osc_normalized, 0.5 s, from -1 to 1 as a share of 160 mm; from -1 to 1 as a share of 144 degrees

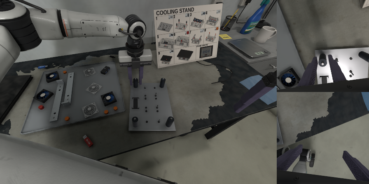R 392 -295 167, 0 0 -100, 0 -100 0, 128. L 528 132 45, 0 0 -100, 34 -94 0, 34. Base. Head 15 52. Camera 143 19 469, 60 16 -78, 25 -97 0

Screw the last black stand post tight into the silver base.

[0.000, 0.000, 0.000, 0.000, 0.000, 0.000, -1.00, 0.001, 0.000, 0.003, 0.001, 0.000, 0.434, 0.46, 0.000, 0.000, 0.000, 0.000, 0.000]
